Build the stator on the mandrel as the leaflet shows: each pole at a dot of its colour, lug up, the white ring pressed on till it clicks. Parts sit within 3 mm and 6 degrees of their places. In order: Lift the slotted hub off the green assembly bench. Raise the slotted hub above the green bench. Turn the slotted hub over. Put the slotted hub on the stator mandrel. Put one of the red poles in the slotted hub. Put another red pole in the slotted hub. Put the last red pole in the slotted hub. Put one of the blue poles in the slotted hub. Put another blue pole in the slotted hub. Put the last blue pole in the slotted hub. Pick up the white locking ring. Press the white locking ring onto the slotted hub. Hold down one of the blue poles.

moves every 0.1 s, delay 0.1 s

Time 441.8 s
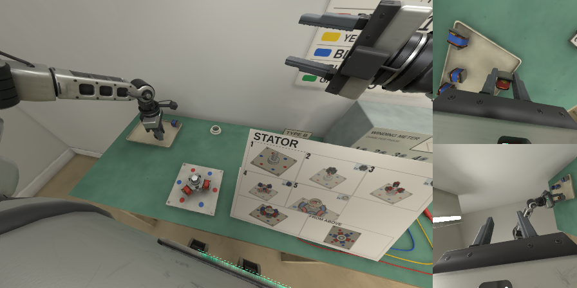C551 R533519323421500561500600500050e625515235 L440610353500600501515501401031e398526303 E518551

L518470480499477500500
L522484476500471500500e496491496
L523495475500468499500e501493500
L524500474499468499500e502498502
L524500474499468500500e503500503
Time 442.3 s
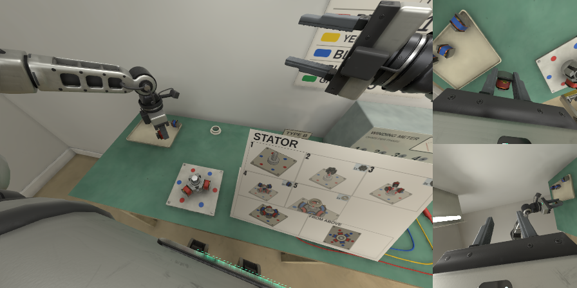C551 R533519323421500561500600499050e625515235 L451604341500600500561500420031e396523301 E518551

L524500474500467500500e507498506
L524501474500467500500
L524500474500468499500
L524500474500468499500
L524500473499467499500
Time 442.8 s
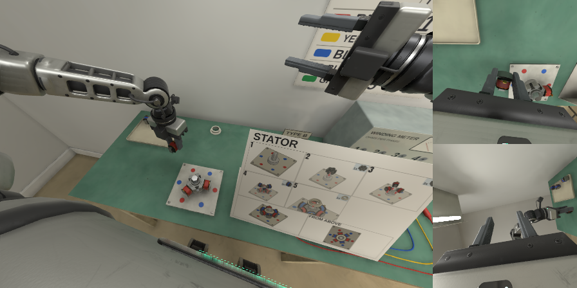C551 R533520323421500561500600500050e625516235 L464604327500600501595500470031e401523305 E518551

L524500474499467500500
L524500474500468500500e519499513
L523502475500469500500e519499513
L517509481499476499500
L511516488499485499500
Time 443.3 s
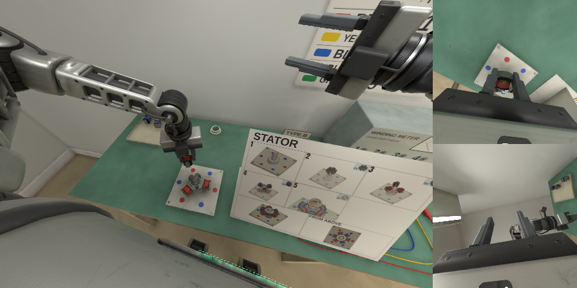C551 R533519323421500561500600500050e624515235 L476606314500600501597500525031e409524311 E518551

L505516494500493500500
L501512499
L500507501500499500500
L500504500
hold
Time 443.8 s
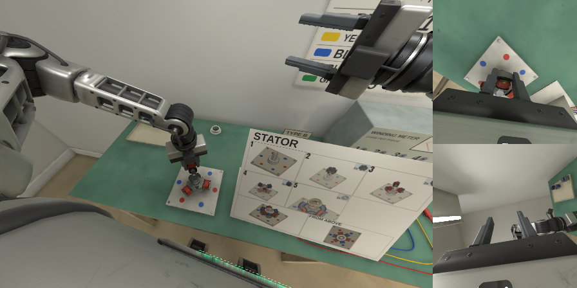C551 R533519323421500561500600500050e625515235 L478612312500600500595500532031e412527313 E518551

hold
hold
L499502501
L499504502499500500500
L499506501
L500508500
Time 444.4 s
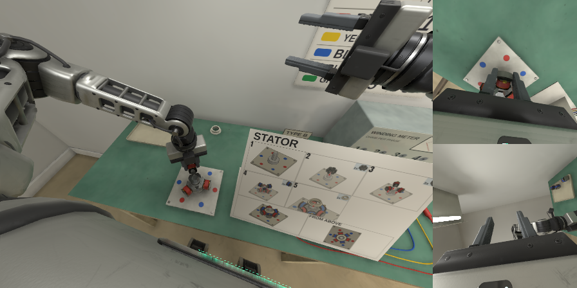C551 R533519323421500561500600500050e625515235 L478613313500600500595500532031e412528313 E518551

L500508499
L500507499
hold
L500501500
hold
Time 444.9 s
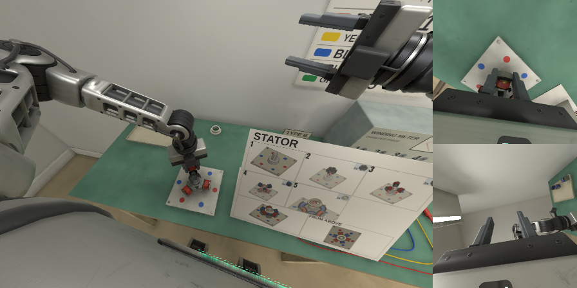C551 R533519323421500561500600500050e625515235 L478616312500600500595500532031e413529313 E518551

L500500500
L500501500
L500504500
L500507500
L500509500
L500509500
L500506500
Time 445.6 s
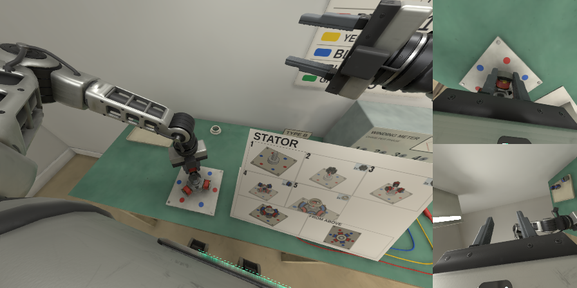C551 R533519323421500561500600500050e625515235 L478620312500600500595500532031e414531313 E518551

L500502500500500500510
L500501500500500500505
hold
hold
hold
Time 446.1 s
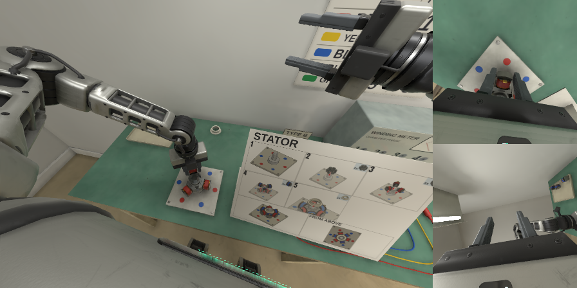C551 R533519323421500561500600500050e625515235 L478621312500600499595500532036e414532314 E518551

hold
L500491500e500493500
L499481501500499500500e498487499
L497469508500496500500
L493462517500492500506
L486472533500485500500
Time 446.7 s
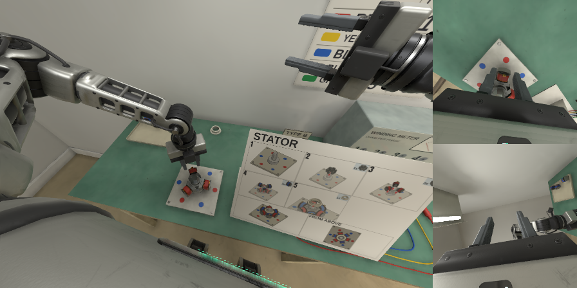C551 R533519323421500561500600500050e625515235 L476609316500600500593500538042e410525311 E518551

L481489548500478501500
L478498555500475501500
L478500556500475500500
L478500556500475500500e503501502
L477500555501475500500e508499505
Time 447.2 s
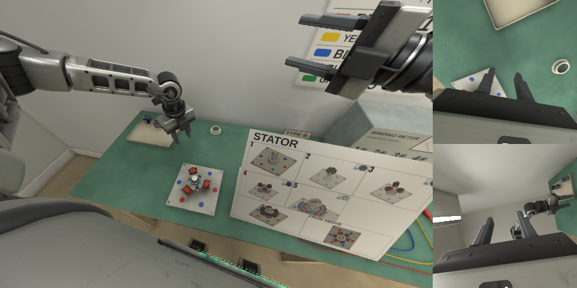C551 R533519323421500561500600500050e625515235 L464606345500600499566501575042e407525310 E518551

L478500555501475500500
L478500555501475500500
L478501555501475501500
L479504553501476501500
L485513538500483500500
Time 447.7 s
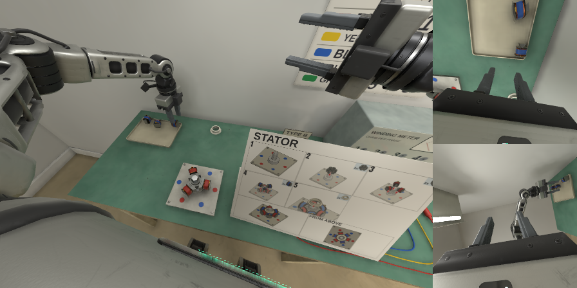C551 R533519323421500561500600500050e625515235 L452606375500600500525500597042e418528316 E518551

L491522522500490500500
L496520510501495501500
L499514503
L500508500
L500505500
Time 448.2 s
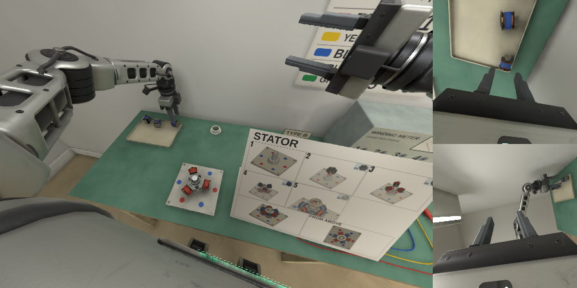C551 R533519323421500561500600500050e625515235 L450614381500600500515500599042e424534318 E518551

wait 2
L500500500
hold
L500501500
L500505500500501499500
L500510500
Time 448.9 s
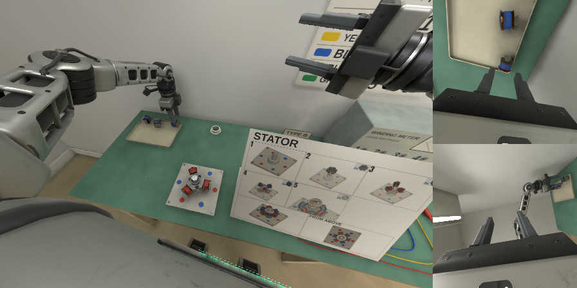C551 R533519323421500561500600500050e625515235 L449616381500600500516500599042e425535318 E518551

L500516500
L501520500
L501519500
L500513500
L499506501
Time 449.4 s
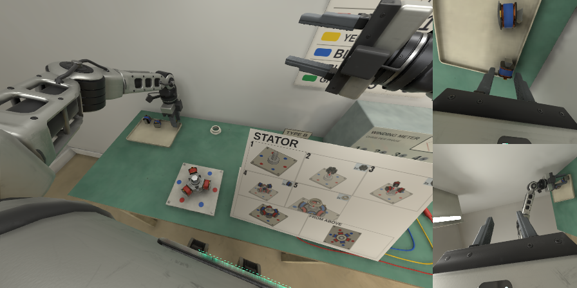C551 R533519323421500561500600500050e625515235 L450624380500600500516500599042e428541318 E518551

L500502500
hold
hold
L500500500500500500460
L500500500500500500460
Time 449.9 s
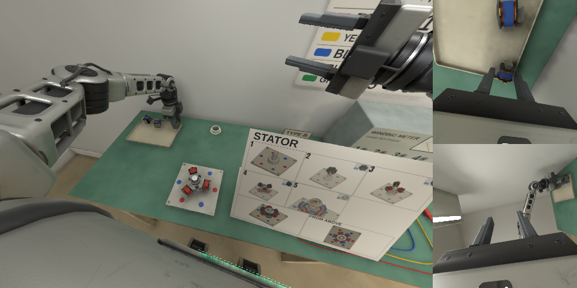C551 R533519323421500561500600500050e625515235 L450625381500600500516500599038e428541318 E518551

L500500500500500500462
hold
L500498500
L500491500
L500481500
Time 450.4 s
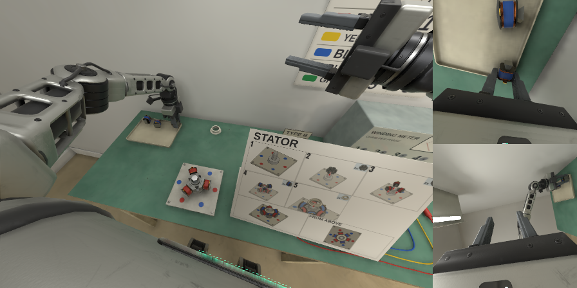C551 R533519323421500561500600500050e625515235 L450624381500600500516500599031e427540318 E518551

L501465499500501500500
L502453495500502500500
L508459479500507500500
L514474461500513500500
L519488449499517500500e472482486
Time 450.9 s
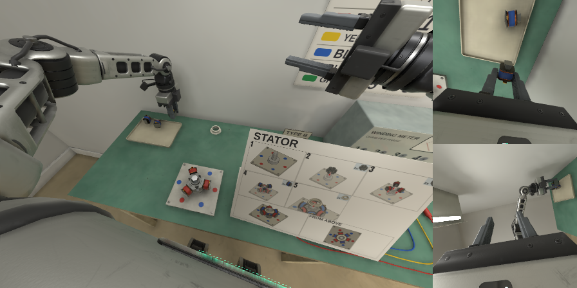C551 R533519323421500561500600500050e625515235 L453605372500600501527499596031e415527314 E518551

L521496444499519500500
L522500443499519500500
L522501443499519500500
L522501442499520500500
L522501442499520500500
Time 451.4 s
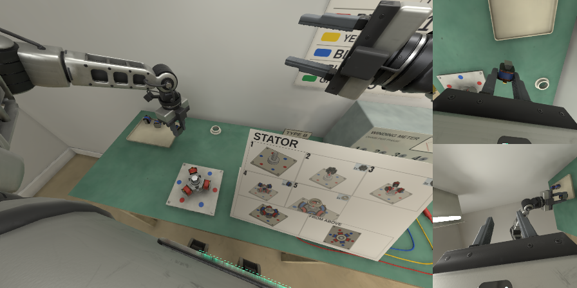C551 R533519323421500561500600500050e625515235 L465604341500600501559500580031e405524308 E518551

L522501443499520500500e502496501
L522501443499520500500
L522500442500519500500
L522500442500519500500
L522500443499519500500
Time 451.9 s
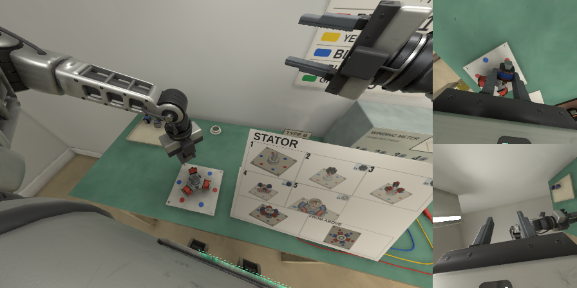C551 R533519323421500561500600500050e625515235 L477604309500600501585500553031e410523311 E518551

L521501445499519500500e532502517
L516508457500515500500
L511516471499510500500
L505517485499505500500
L502513495
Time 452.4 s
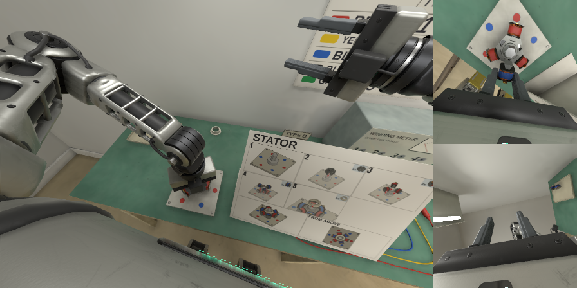C551 R533520323421500561500600500050e625516235 L485610289500600500595500531031e425529318 E518551

L500508499
L500504501
L500502501
hold
hold
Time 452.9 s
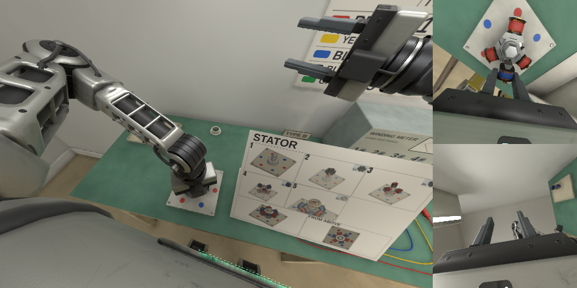C551 R533520323421500561500600500050e625516235 L485613289500600500595500531031e425531318 E518551

hold
L500502500
L500504500499500499500
L500506500
L500507500
L500507500
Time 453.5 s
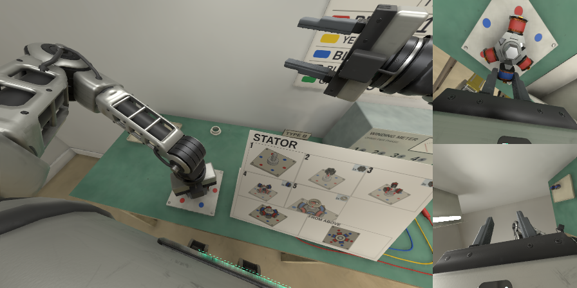C551 R533520323421500561500600500050e625516235 L485615289501600499595500531031e425533318 E518551

L500506500
L500504500
hold
hold
hold
L500503500
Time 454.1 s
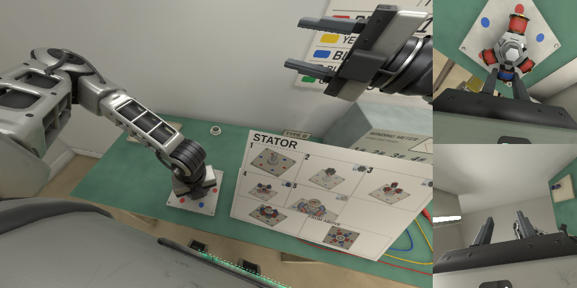C551 R533520323421500561500600500050e625516235 L485617289501600499595500531031e425534318 E518551

L500507500e504502501
L500509500
L500508500
L500506500
L500503500500500500510
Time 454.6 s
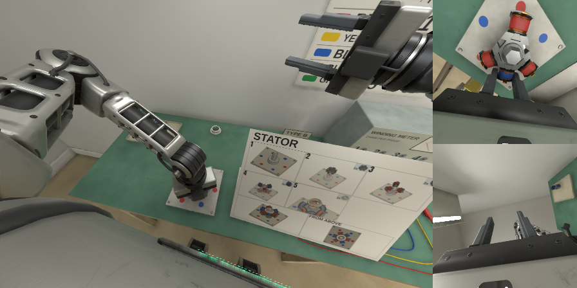C551 R533519323421500561500600500050e625515235 L485620289501600499595500531031e426535318 E518551

L500501500500500500505
hold
hold
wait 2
L500492500
L499483501
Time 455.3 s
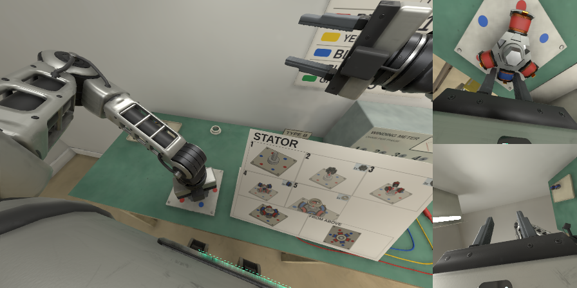C551 R533519323421500561500600500050e625515235 L485620289501600499595500531036e426534318 E518551

L496470506
Re500500500 L491463513500501500506e479471493
L481473527500502500500e467473486
L473488541500503500500
L469497547500503500500
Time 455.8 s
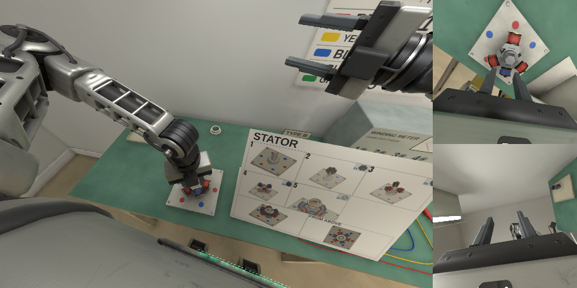C551 R533520323421500561500600500050e624516235 L479606298501600499596499529036e411523312 E518551

L468500548500503501500
L468500548500503501500
L468500548500503500500
L468500548501503500500
L468500548501503501500
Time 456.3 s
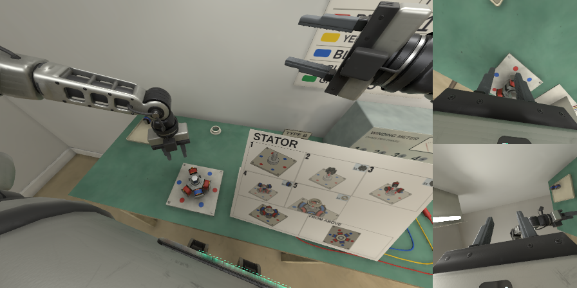C551 R533520323421500561500600500050e625516235 L460606327501600499597499524042e397523302 E518551

L468500548501504501500e497499497
L468500548501504500500e499498499
L468500548501503500500e503500503
L468501547500503501500e508501507
L469500547500503501500
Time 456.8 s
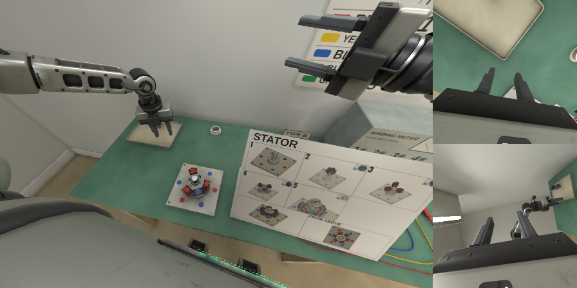C551 R533520323421500561500600500050e625516235 L443606351501600499598499518042e398523303 E518551

L469500548501503500500
L469502547501503500500
L471506543501503501500
L480514530
L489522516501501500500
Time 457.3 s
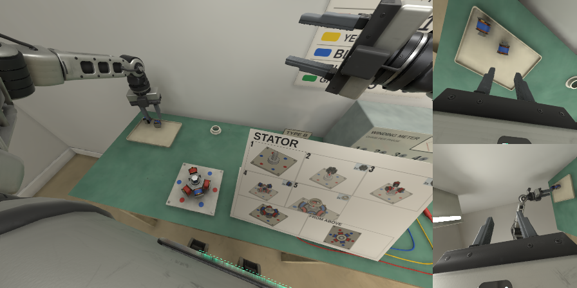C551 R533519323421500561500600500050e625515235 L427607375500600499599500513042e409528311 E518551

L496520507501501500500
L499513502
L500507500
L500504500
hold
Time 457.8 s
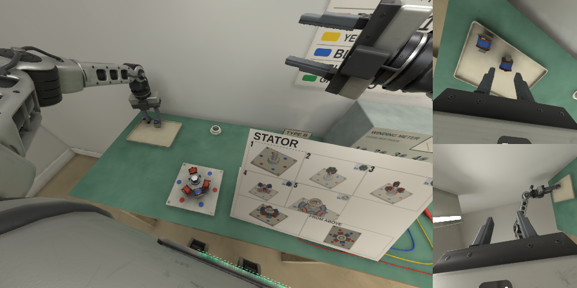C551 R533519323421500561500600500050e625515235 L425615377500600500599500512042e411532312 E518551

hold
hold
L501505500
L502510501
L502516501
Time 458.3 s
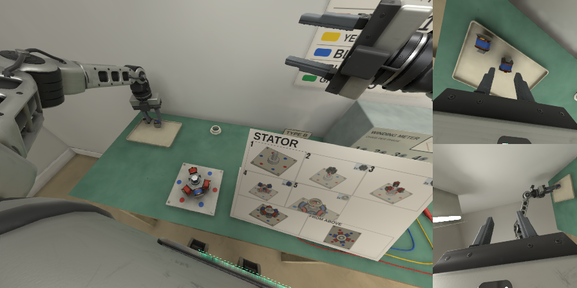C551 R533519323421500561500600500050e625515235 L426618378500600500599500512042e412534313 E518551

L501520500
L500518500
L499512500500500501500
L500506500
L500502500
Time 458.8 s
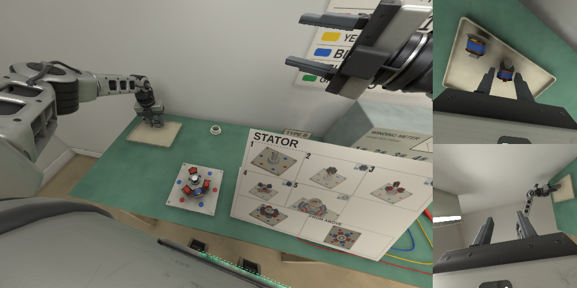C551 R533519323421500561500600500050e625515235 L426625378500600500599500512042e416538314 E518551

hold
hold
L500500500500499500460
L500500500500499500460
L500500500500500500462
hold
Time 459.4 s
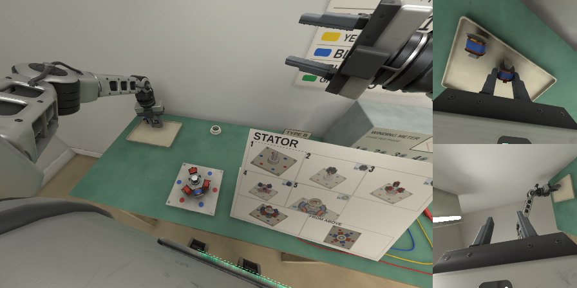C551 R533519323421500561500600500050e625515235 L426625378500600500599500513031e416538314 E518551

L500495500
L500487500
L500473499
L501458498500501500500
L506455489500508500500
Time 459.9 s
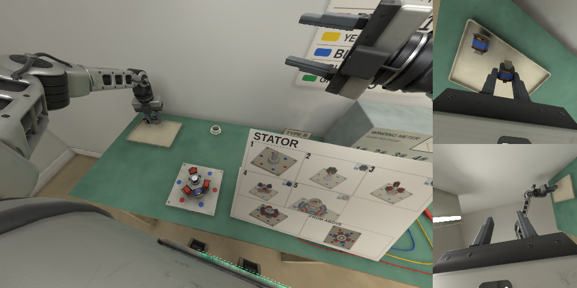C551 R533519323421500561500600500050e625515235 L426614377499600500599501512031e411532312 E518551

L516466473499520499500e475474484
L523481461499528500500
L526492456500532500500
L527499454500534500500
L527500453499534499500
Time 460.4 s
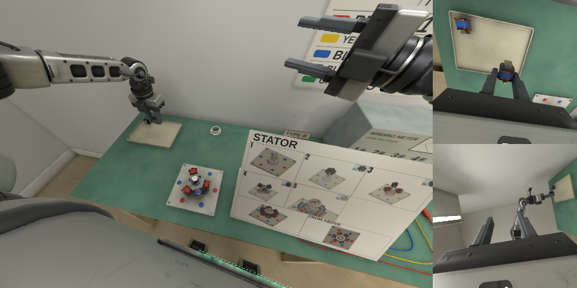C551 R533520323421500561500600500050e625516235 L438605357499600501592501462031e398524303 E518551

L527500453499534499500
L527500454499534500500
L527501454499533500500
L527501453499533500500e498496498
L526500453500534500500
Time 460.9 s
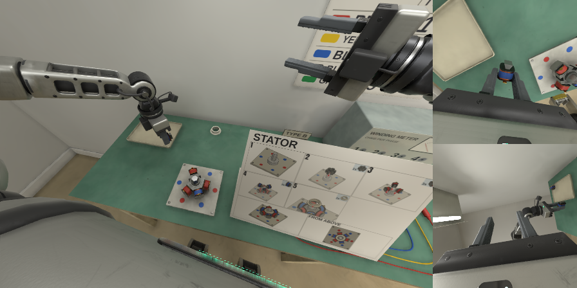C551 R533520323421500561500600500050e625516235 L453605332500600500551500414031e394523299 E518551

L527499454500534500500
L527500454499533500500
L527500454499533500500
L523505460499529499500
L517513471499521499500e519501515
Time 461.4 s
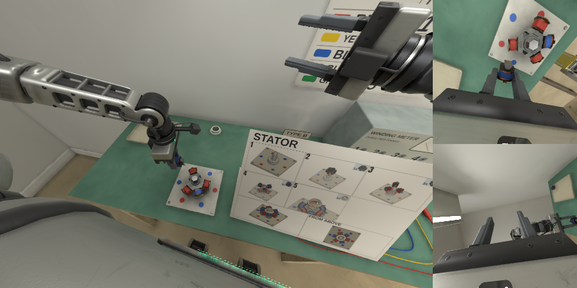C551 R533520323421500561500600500050e625516235 L467605308500600500491500400031e400523304 E518551

L510517483500512500500e514505512
L504514494e508505507
L500509499e503505502
L500506500e499507500
L500503500e496508498
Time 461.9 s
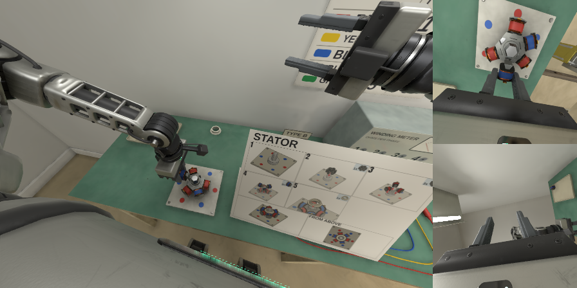C551 R533520323421500561500600499050e625515235 L470611303500600500480500402031e404526308 E518551

Le497505499
hold
L500500500
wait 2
L500500500
L500501500
L500503500500501500500
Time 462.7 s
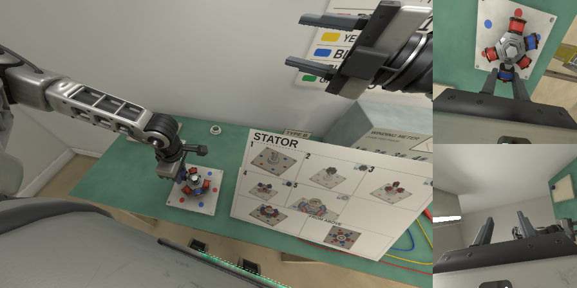C551 R533519323421500561500600500050e625515235 L469612303500600500480500402031e404527307 E518551

L499506500
L499508500500501500500
L500508500
L501507500
L501505500
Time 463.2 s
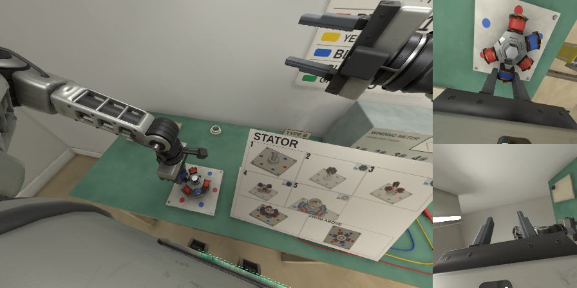C551 R533519323421500561500600500050e625515235 L469616303500600500479500402031e404529308 E518551

hold
hold
hold
L500504500
L500508500
